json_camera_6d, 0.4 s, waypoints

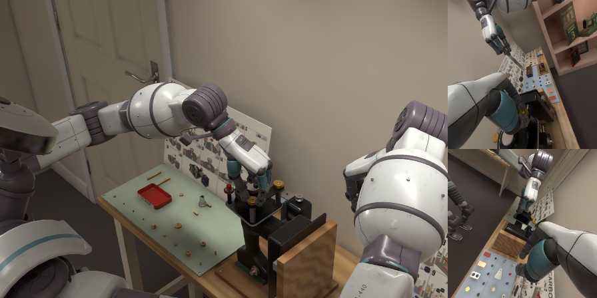R 300 137 1173, 14 89 43, -57 -29 77, 4, tips 22 40 153, 24 75 155, 8 54 93. L 69 116 1368, 10 85 52, -87 -17 45, 6, tips 21 -40 153, 24 -76 155, 9 -56 78. Base. Camera 1948, -4 -83 -56
{"right": {"position": [0.300, 0.137, 1.173], "rotation": [-0.811, 0.354, -0.466, -0.568, -0.286, 0.772], "gripper": 0.004, "thumb": [0.022, 0.040, 0.153], "index": [0.024, 0.075, 0.155], "middle": [0.008, 0.054, 0.093]}, "left": {"position": [0.069, 0.116, 1.368], "rotation": [-0.476, 0.501, -0.723, -0.874, -0.175, 0.454], "gripper": 0.006, "thumb": [0.021, -0.040, 0.153], "index": [0.024, -0.076, 0.155], "middle": [0.009, -0.056, 0.078]}, "base": [0.000, 0.000, 0.000]}

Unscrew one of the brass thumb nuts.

{"right": {"position": [0.300, 0.136, 1.174], "rotation": [-0.811, 0.354, -0.466, -0.568, -0.286, 0.772], "gripper": 0.004, "thumb": [0.022, 0.040, 0.153], "index": [0.023, 0.075, 0.155], "middle": [0.008, 0.054, 0.093]}, "left": {"position": [0.069, 0.116, 1.368], "rotation": [-0.476, 0.501, -0.722, -0.873, -0.175, 0.455], "gripper": 0.007, "thumb": [0.021, -0.038, 0.153], "index": [0.024, -0.077, 0.155], "middle": [0.009, -0.056, 0.078]}, "base": [0.000, 0.000, 0.000]}
